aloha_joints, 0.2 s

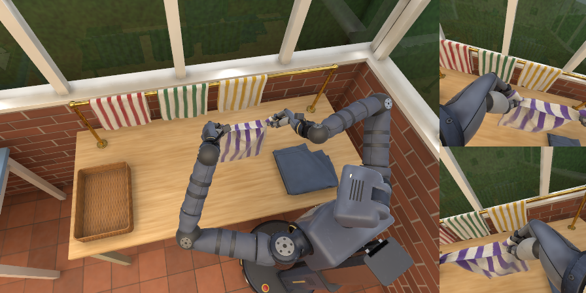R joints 125 32 -88 122 68 -88 150, 498 -19 424, 48 57 -67, 76 -65 0, 0, tips 15 42 125, 23 51 126, 4 47 126, -12 47 122, -27 49 110. L joints 81 53 -40 106 83 -76 73, 556 174 435, 10 -74 -67, -99 -13 0, 0, tips 14 -41 125, 22 -51 126, 5 -49 126, -13 -47 121, -28 -49 110. Torso joints 661. Base. Camera 99 494 1273, 41 -28 -87, -51 -86 3
[1.407, 0.927, -0.695, 1.844, 1.452, -1.325, 1.281, 0.00, 0.014, -0.041, 0.125, 0.022, -0.051, 0.126, 0.005, -0.049, 0.126, -0.013, -0.047, 0.121, -0.028, -0.049, 0.110, 2.177, 0.551, -1.543, 2.135, 1.183, -1.535, 2.615, 0.00, 0.015, 0.042, 0.125, 0.023, 0.051, 0.126, 0.004, 0.047, 0.126, -0.012, 0.047, 0.122, -0.027, 0.049, 0.110, 0.661, 0.000, 0.000, 0.000]

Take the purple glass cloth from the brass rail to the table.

[1.394, 0.931, -0.692, 1.835, 1.467, -1.321, 1.255, 0.00, 0.016, -0.060, 0.118, 0.020, -0.039, 0.121, 0.005, -0.043, 0.123, -0.013, -0.048, 0.122, -0.027, -0.049, 0.110, 2.174, 0.537, -1.550, 2.145, 1.178, -1.554, 2.641, 0.00, 0.017, 0.061, 0.117, 0.020, 0.039, 0.121, 0.005, 0.042, 0.123, -0.012, 0.048, 0.122, -0.028, 0.050, 0.110, 0.661, 0.000, 0.000, 0.000]
